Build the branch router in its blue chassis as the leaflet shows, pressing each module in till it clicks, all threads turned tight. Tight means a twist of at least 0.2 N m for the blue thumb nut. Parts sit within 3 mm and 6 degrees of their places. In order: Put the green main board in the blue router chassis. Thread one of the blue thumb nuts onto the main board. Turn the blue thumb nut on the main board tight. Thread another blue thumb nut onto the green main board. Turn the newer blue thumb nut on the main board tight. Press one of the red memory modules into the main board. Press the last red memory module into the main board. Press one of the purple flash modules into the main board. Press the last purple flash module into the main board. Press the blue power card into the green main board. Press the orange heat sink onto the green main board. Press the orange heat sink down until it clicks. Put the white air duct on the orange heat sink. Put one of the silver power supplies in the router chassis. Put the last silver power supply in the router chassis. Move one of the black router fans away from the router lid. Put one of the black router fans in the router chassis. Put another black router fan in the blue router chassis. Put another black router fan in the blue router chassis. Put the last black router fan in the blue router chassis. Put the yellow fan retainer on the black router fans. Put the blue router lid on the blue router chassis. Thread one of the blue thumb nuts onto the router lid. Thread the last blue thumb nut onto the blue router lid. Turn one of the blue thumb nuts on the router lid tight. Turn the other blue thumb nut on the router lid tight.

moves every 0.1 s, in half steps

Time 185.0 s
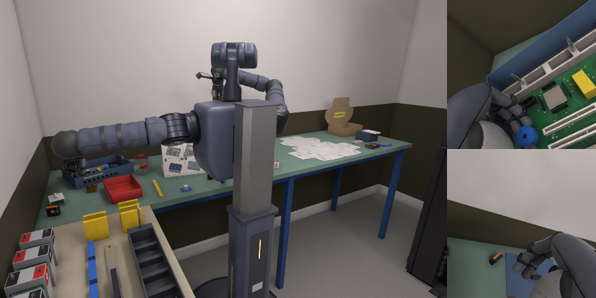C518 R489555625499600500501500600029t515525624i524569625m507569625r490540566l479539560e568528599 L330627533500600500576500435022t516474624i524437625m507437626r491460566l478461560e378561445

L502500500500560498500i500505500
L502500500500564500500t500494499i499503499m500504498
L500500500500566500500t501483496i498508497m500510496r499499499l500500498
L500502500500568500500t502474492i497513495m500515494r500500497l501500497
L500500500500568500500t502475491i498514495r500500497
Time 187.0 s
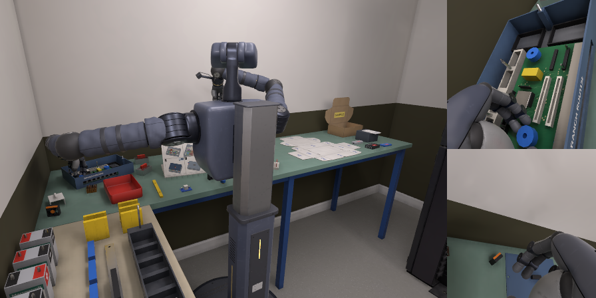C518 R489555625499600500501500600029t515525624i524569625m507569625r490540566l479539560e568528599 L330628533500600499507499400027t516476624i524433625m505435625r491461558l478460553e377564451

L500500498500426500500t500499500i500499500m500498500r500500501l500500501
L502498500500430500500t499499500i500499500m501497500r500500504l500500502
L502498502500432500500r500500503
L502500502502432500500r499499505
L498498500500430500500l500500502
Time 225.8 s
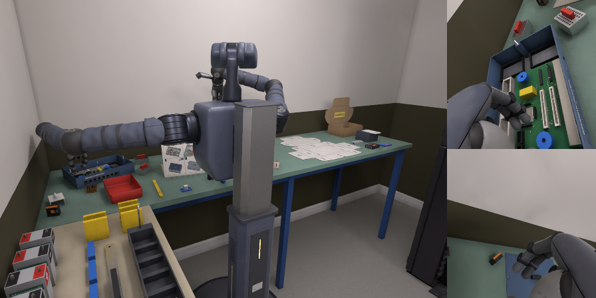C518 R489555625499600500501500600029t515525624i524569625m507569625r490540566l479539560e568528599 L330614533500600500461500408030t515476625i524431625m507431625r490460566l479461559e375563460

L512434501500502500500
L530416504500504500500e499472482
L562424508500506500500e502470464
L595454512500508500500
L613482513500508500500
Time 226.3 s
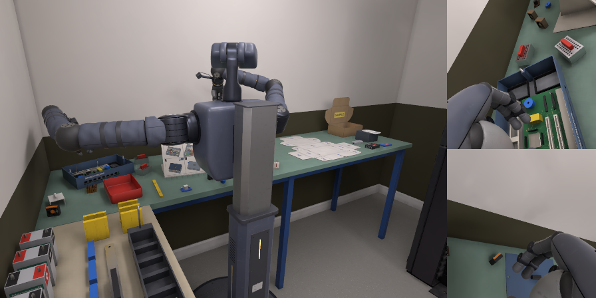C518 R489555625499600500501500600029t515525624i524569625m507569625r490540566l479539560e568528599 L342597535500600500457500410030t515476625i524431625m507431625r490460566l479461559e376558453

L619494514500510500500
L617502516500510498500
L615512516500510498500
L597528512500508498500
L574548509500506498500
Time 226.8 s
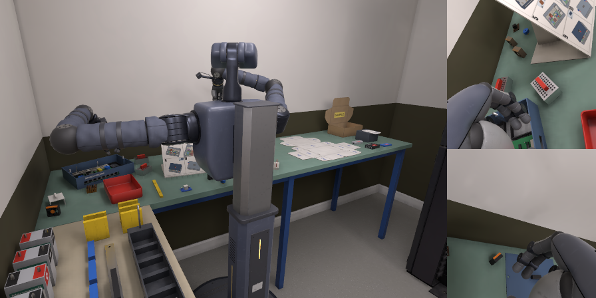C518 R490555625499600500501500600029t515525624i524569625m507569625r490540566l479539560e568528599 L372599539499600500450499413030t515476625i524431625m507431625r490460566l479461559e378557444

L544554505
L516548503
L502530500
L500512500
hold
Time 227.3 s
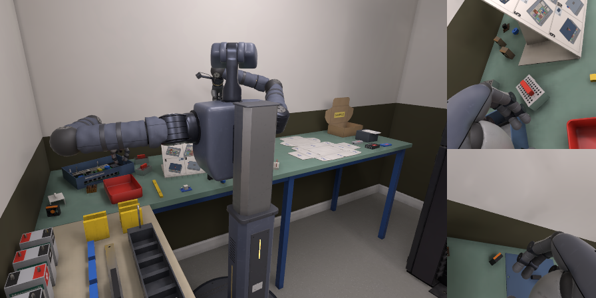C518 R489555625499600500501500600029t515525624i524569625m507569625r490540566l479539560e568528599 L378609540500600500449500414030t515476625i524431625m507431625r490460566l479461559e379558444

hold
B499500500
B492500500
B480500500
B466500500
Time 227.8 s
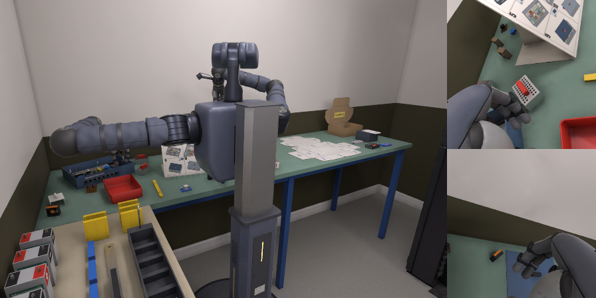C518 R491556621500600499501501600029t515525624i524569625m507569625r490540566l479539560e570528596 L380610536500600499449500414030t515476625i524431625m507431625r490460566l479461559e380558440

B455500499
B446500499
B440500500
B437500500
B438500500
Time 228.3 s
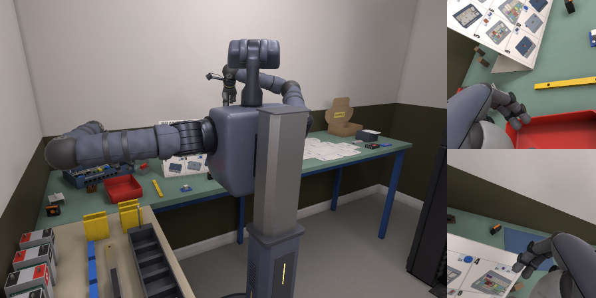C518 R506555593499600500501500600029t515525624i524569625m507569625r490540566l479539560e583528570 L395609508500600500449500414030t515476625i524431625m507431625r490460566l479461559e394558415

B442500500
B449500500
B459500500
B471500500
B484500500
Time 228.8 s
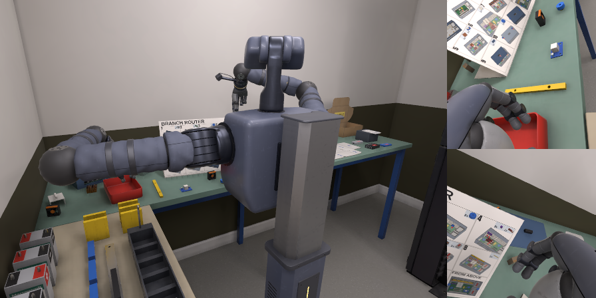C518 R517555572499600500501500600029t515525624i524569625m507569625r490540566l479539560e595528548 L405609487500600500449500414030t515476625i524431625m507431625r490460566l479461559e405558393

B495500497
B501500490
B501500479
L502500502 B500500468
R506498496 B500500457
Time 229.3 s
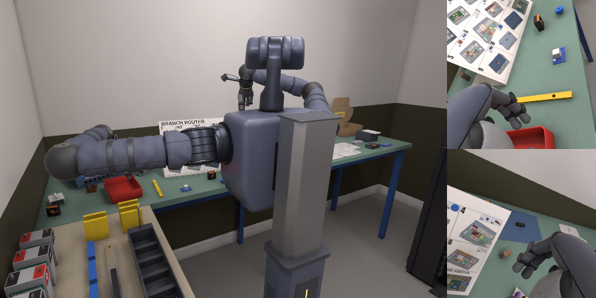C518 R527555574500600500508500600029t515525624i524569625m507569625r490540566l479539560e602528544 L410609498500600500443500418030t515476625i524431625m507431625r490460566l479461559e404558399

R506498498 L504498500 B500500448
R504500502 L502500502500502500500 B500500440
B500500433
L502500502 B500500427
B500500423
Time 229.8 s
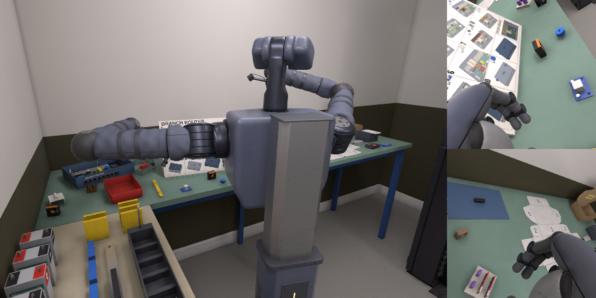C518 R563555574499600500532500595029t515525624i524569625m507569625r490540566l479539560e627528527 L431609528500600500424500435030t515476625i524431625m507431625r490460566l479461559e401558432

B500500421
R502500498 B500500420
B500500420
B500500422
B500500426
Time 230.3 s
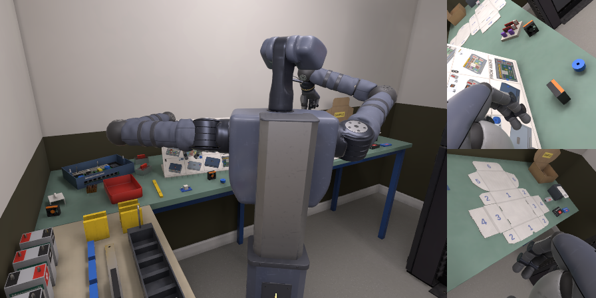C518 R605555561499600500558500581029t515525624i524569625m507569625r490540566l479539560e653528498 L465609556500600500408500460030t515476625i524431625m507431625r490460566l479461559e409558473

B500500432
B500500438
B500500446
L498500500 B500500455
R498500502 B500500465
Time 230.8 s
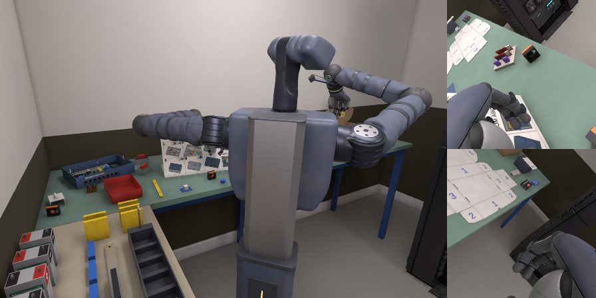C518 R631555545499600500573500568029t515525624i524569625m507569625r490540566l479539560e665528472 L493609569500600500402500480030t515476625i524431625m507431625r490460566l479461559e422558502

L496500500 B500500475
B500500486
R496498502 L496500498500498500500
hold
hold
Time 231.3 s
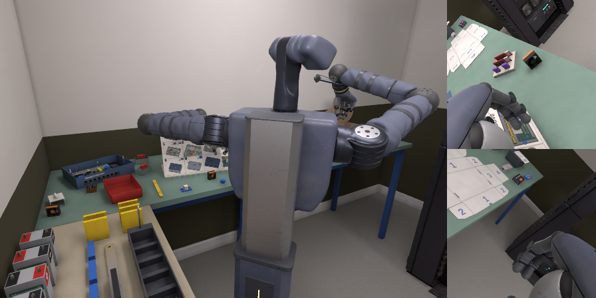C518 R635555542499600500576500565029t515525624i524569625m507569625r490540566l479539560e667528466 L497609571500600500402500482030t515476625i524431625m507431625r490460566l479461559e425558507

hold
hold
L530502508500504500500t500496500i500503500m500503500
L561506516500510500500t500495500i500504500m500505500
L597512524500514500500t500495500i500504500
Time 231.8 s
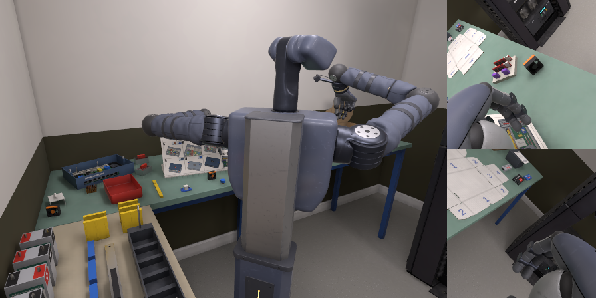C518 R635555542499600500576500565029t515525624i524569625m507569625r490540566l479539560e667528466 L506610573500600500401500487023t515472625i524434625m506434625r490460566l479461559e429560512

L618514532500516500500t500495500i500504500m500505500
L630514535500518500500t500495500i500504500m500505500
L632514533502520500500t500499500i500502500m500501500e605524585
L632514533502520500500t500493498i499504499m500503499r500500499e611518575
L632514533502520500500t500499500i500502500m500501500r499500500e620518566
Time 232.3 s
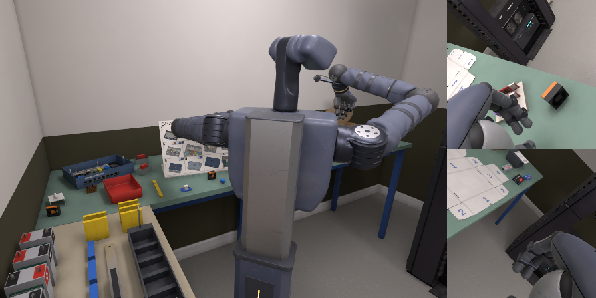C518 R635555542499600500576500565029t515525624i524569625m507569625r490540566l479539560e667528466 L541614582500600499400500505011t515466624i523439625m506439625r490460566l479461559e454568534

L632516533502518500500t500493498i499503499m500504499r500500499e629516557
L630514533502518500500t501488496i499505499m499506498r500500497l500500497e633510545
L622512532500518498500t500502501i500500501m500499501r500500501l500500501e636504533
L608512527500516498500r500500501l500500501
L583508519502512500500i501497501
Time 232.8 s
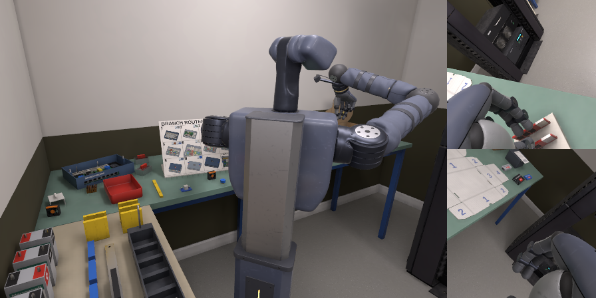C518 R635555543499600500576500565029t515525624i524569625m507569625r490540566l479539560e667528466 L573618591500600499402500521009t515465624i523440626m506440625r490460566l479461559e489570545

L553506514502508500500m500499500
L526502508t500501500
hold
hold
hold
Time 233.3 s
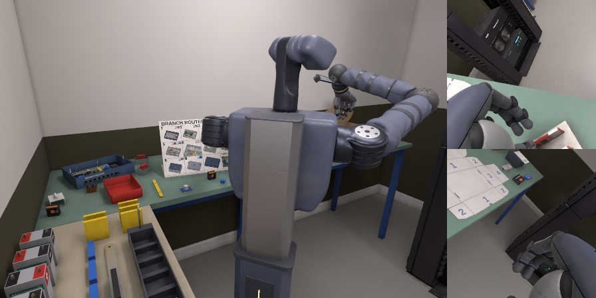C518 R635555542499600500576500565029t515525624i524569625m507569625r490540566l479539560e667528466 L578618592500600500403500523012t515467625i524440625m506440625r490460566l478461560e500570546

L500522498
L500544498502498500500
L498550498
L498538500
L500520500
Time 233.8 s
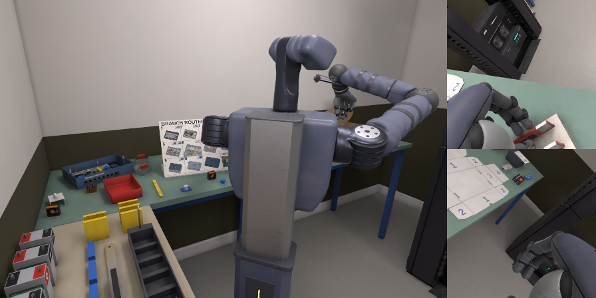C518 R635555543499600500576500565029t515525624i524569625m507569625r490540566l479539560e667528466 L577628592500600500402500522012t515467625i524439625m506440625r490460566l478461560e500574545

hold
L500500498
hold
hold
hold
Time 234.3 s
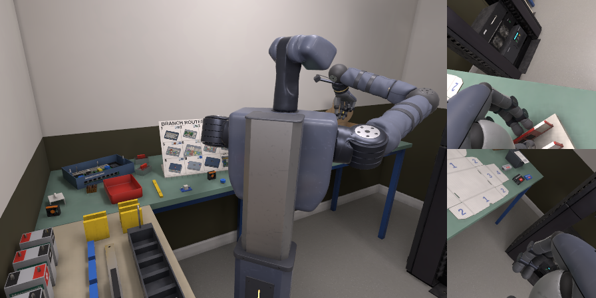C518 R635555542499600500576500565029t515525624i524569625m507569625r490540566l479539560e667528466 L577628592500600501402500522012t515467625i524439625m506440625r490460566l478461560e500575545

hold
Lt500496500i500504500m500503500
Lt500494500i500505500m500505500
Li500505500m500505500
Lt500495500i500506500m500505500
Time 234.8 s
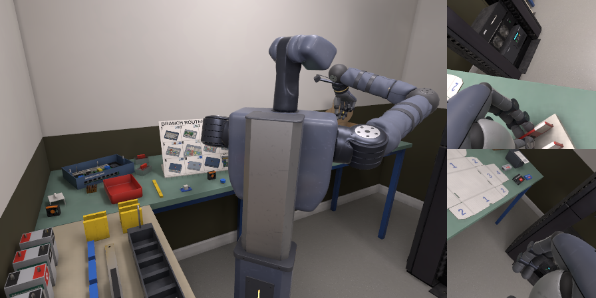C518 R635555542499600500576500565029t515525624i524569625m507569625r490540566l479539560e667528466 L577628592500600501402500522002t515461625i524444626m506444625r490460566l478461560e500575545

Lt500495500i500506500m500505500
L500490500t500493498i499503499m500503499
L500480500t503475488i497511494m499511493r500500498l500500498
L500466500t506459475i495519489m498518488r500500497l501500497
L500456500t507456469i494523487m498521485
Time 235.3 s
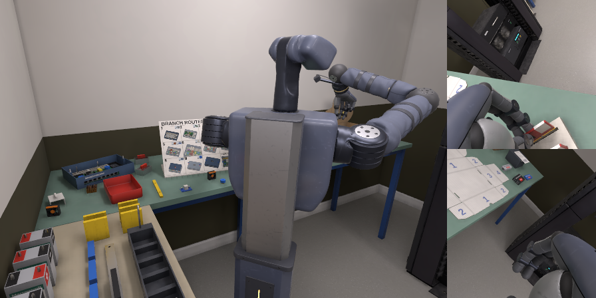C518 R635555543499600500576500565029t515525624i524569625m507569625r490540566l479539560e667528466 L578623592500600501402500522000t515458624i523446625m507446625r490460564l479461557e499573545

L500456500t507457471i494524487m498522486r500500497l501499497e496474506
L500466500r500500497
L500482500t507458472l500500498
L498494500r500500497l500500498
hold
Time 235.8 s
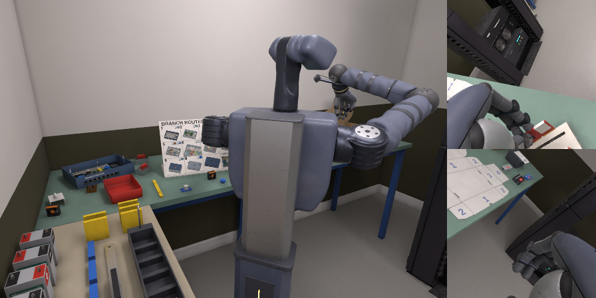C518 R635555542499600500576500565029t515525624i524569625m507569625r490540566l479539560e667528466 L577617592500600501402500522000t515458623i524446625m506446625r490460560l479460554e498569546

L500500500r500499497l500499498
L500496500
L500474500
L500446500r500499498l500499498
L500410500
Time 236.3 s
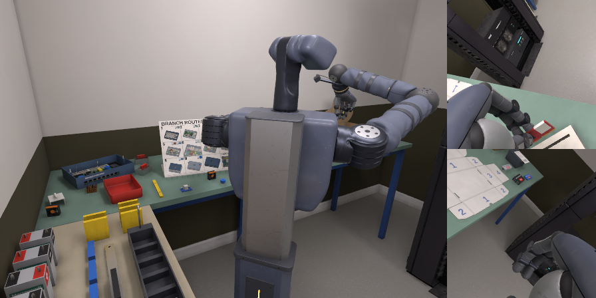C518 R635555543499600500576500565029t515525624i524569625m507569625r490540566l479539560e667528466 L577609592500600501402500522000t515458623i524446625m506446625r490459557l478459552e498567546

L496386498
L468390492500490500500r499498499e458444505
L431414483500478500500
L395448479500468500500
L375478474500462500500
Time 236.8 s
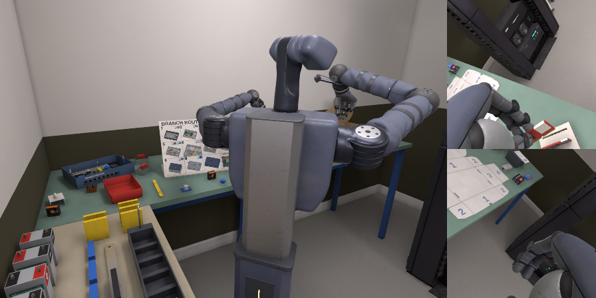C518 R635555542499600500576501565029t515525624i524569625m507569625r490540566l479539560e667528466 L561587588500600501400500504000t515458623i524446625m506446625r490457556l478458551e481556546

L370496471500458500500
L374500472500458500500
L376500470500460502500e374492434
L374500470500460502500
L372500472500460502500
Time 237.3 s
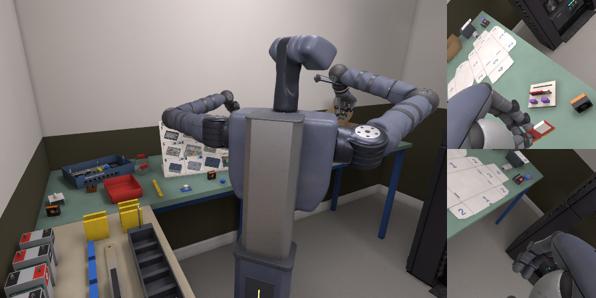C518 R635555542499600500576501565029t515525624i524569625m507569625r490540566l479539560e667528466 L527587580498600502406499466000t515458623i524446625m506446625r490457556l478458551e445556529

L371498474500458500500
L371500474502458500500
L372500472502460500500
L372498472500460502500
L374498472500460502500
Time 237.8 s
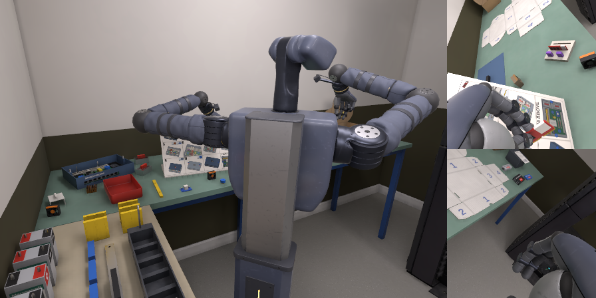C518 R635555542499600500576500565029t515525624i524569625m507569625r490540566l479539560e667528466 L492587573498600503426500433000t515458623i524446625m506446625r490457556l478458551e423554502

L374500472502460500500
L371500474502458500500
L372500472502458500500e475494398
L374500472502460500500
L373500474502460500500
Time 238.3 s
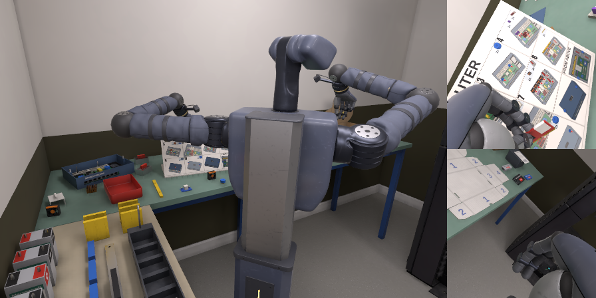C518 R635555542499600500576500565029t515525624i524569625m507569625r490540566l479539560e667528466 L458587565497600504456502410000t515458623i524446625m506446625r490457556l478458551e414551473

L371502474502458502500
L372500472502458500500
L374498472502460500500e503500430
L374500472502460500500e506500446
L371500474502458500500e505502452
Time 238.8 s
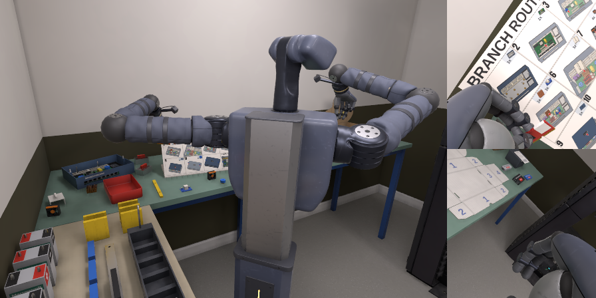C518 R635555542499600500576500565029t515525624i524569625m507569625r490540566l479539560e667528466 L423587557496600505493504400000t515458623i524446625m506446625r490457556l478458551e414550453

L371500474504458500500
L374500472504460500500
L374500472502460500500
L374498472502458500500
L371500474504458500500
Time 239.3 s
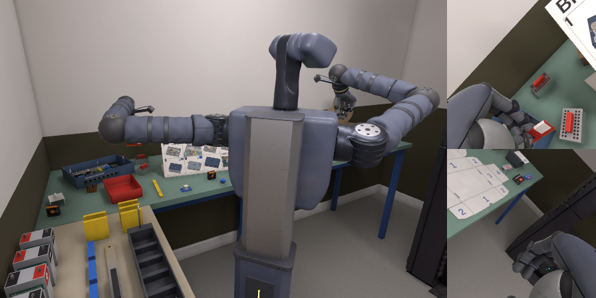C518 R635555542499600500576500565029t515525624i524569625m507569625r490540566l479539560e667527466 L389587549495600506532507405000t515458623i524446625m506446625r490457556l478458551e416549446

L371500474504460500500e500502504
L373498474504460500500e497502516
L373500474504458500500e497504520
L377506474504460500500
L387518477504464500500
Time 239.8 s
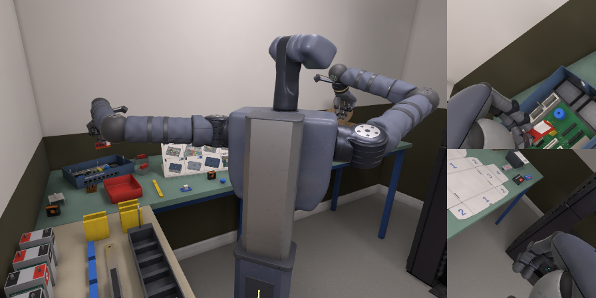C518 R635555542499600500576500565029t515525624i524569625m507569625r490540566l479539560e667528466 L355588541494600507564509424000t515458623i524446625m506446625r490457556l478458551e415549450

L415544482502472500500
L447568490500482500500
L474582498500492502500
L492584499
L502572502
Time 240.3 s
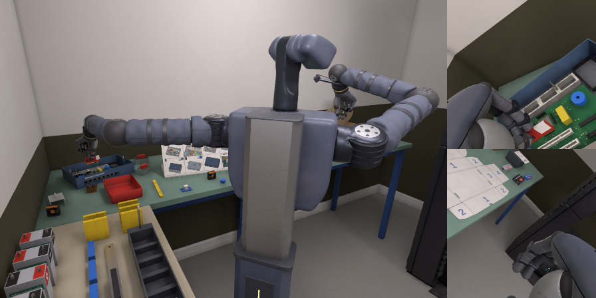C518 R635555543499600500576500565029t515525624i524569625m507569625r490540566l479539560e667528466 L344607539493600507572510432000t515458623i524446625m506446625r490457556l478458551e414554456

L502552500
L502528500
hold
Lt507459473i494525486m498522485
hold
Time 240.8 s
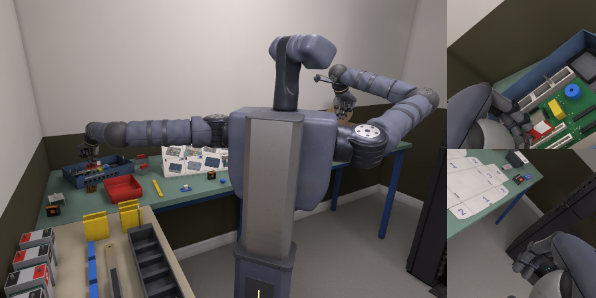C518 R635555542499600500576500565029t515525624i524569625m507569625r490540566l479539560e667528466 L345612539492599507572510432000t515458623i523446625m506446625r490457556l478458551e414556456

L500500500
L502518502
L506536504500498498500
L504544502
L500540500
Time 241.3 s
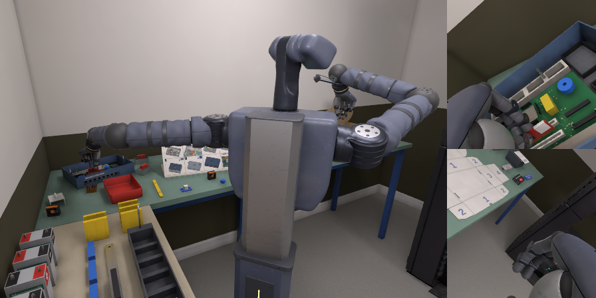C518 R635555543499600500576500565029t515525624i524569625m507569625r490540566l479539560e667528466 L345620540493600507573509432000t515458623i523446625m506446625r490457556l478458551e414557458

L500530500
L502518500
L502508500
hold
hold
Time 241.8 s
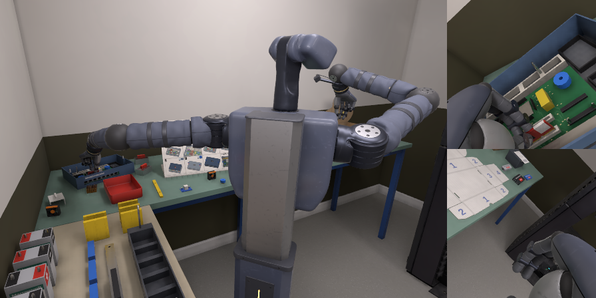C518 R635555542499600500576500565029t515525624i524569625m507569625r490540566l479539560e667528466 L345623540493600507573510432000t515457623i523446625m506446625r490457556l478458551e414559459

L500508500
L500516500
L502520500
L500526500
L500532502
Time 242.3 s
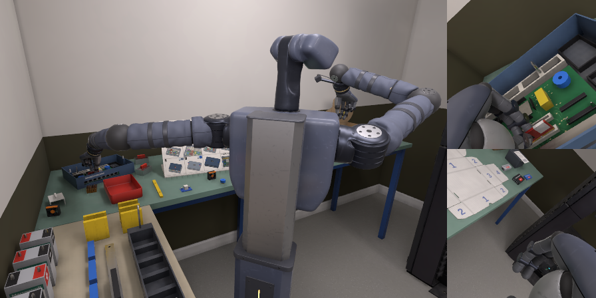C518 R636555542499600500576500565029t515525624i524569625m507569625r490540566l479539560e667528466 L345624540493599508573511432000t515457623i523446625m506446624r490457556l478458551e414559459

L500538502t507458471i495524487m498521487
L498540500
L496544500
L498540500
L498538500
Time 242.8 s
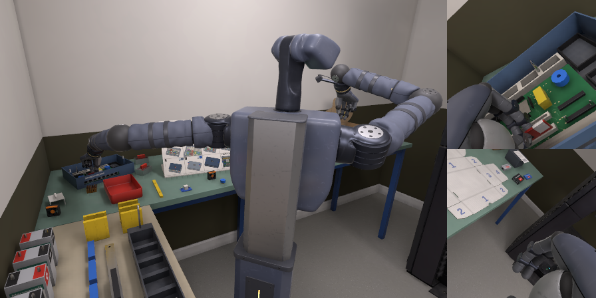C518 R636555541499600501576501565029t515525624i524569625m507569625r490540566l479539560e667528466 L345625540492599509573512433000t515457623i523446625m506446624r490457556l478458551e414560460

L498528502
R489498507 L498514502
L498504502
L500494502
L500492500
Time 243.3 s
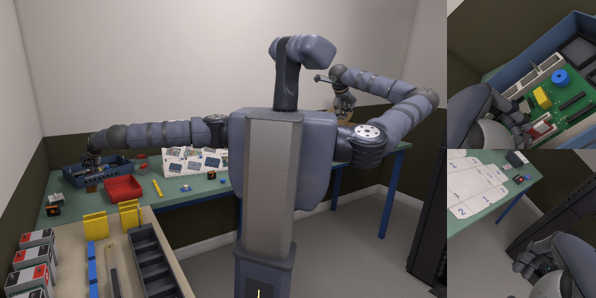C518 R635555542499600500576500565029t515525624i524569625m507569625r490540566l479539560e667528466 L345625540493600507573509432000t515457623i524446625m506446625r490457556l478458551e414559459

hold
L502494500
hold
Lt505466481i496518491m499517490
Lt501488495i499506497m500506497
R502502500 Lt500501500i500499500m500499500
Lt500502500i501498500m500498500
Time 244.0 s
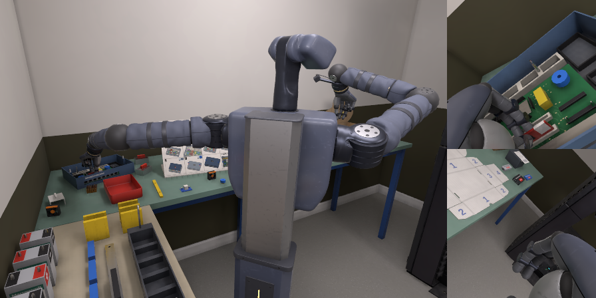C518 R635555543499600500576500565029t515525624i524569625m507569625r490540566l479539560e667528466 L345625540493600507573509432000t515460624i523444625m506444625r490457556l478458551e414559459

Lt500502500i500497500m500497500
hold
hold
Lt500501500r500501501l500501501
L500496498t500503500r500501502
L500472498r500502506l500501504
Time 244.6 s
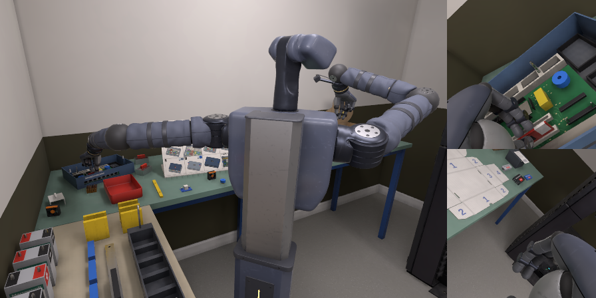C518 R635555543499600500576500565029t515525624i524569625m507569625r490540566l479539560e667528466 L345624540493600507573510432004t515462624i523442625m506442625r490458557l478459551e414559459

L500442500t500503501r500501504
L502408500r501502504l501501506
L506386500500502500500r500501505
L524382504498508500500l501501504e503476480
L549396511498516500500t501500500e503480478
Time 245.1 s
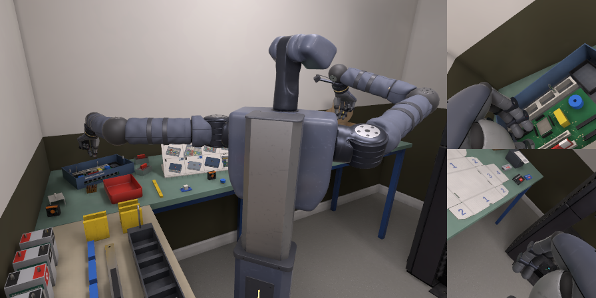C518 R635555542499600500576500565029t515525624i524569625m507569625r490540566l479539560e667528466 L347600540493600506571509430007t514465625i523442625m506442625r490460564l478461558e414552455

L583434519498528502500r500500502
L613470525496538502500
L626492528496542500500
L630500531496544500500
L630502531498544500500
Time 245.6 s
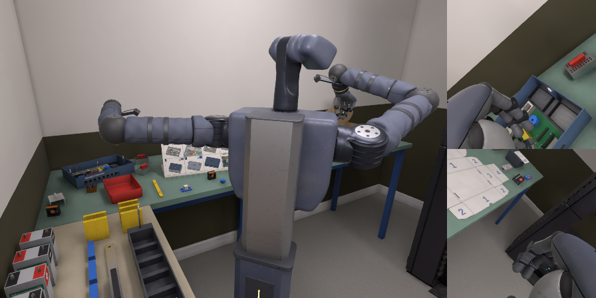C518 R635555542499600500576500565029t515525624i524569625m507569625r490540566l479539560e667528466 L376590547494600505545508411007t515465625i523442625m506442625r490460566l479461559e416549447

L630502531498544500500
L630502531496544500500
L630502531496544500500e497506516
L628502530496544500500e494512524
L628502530496542498500
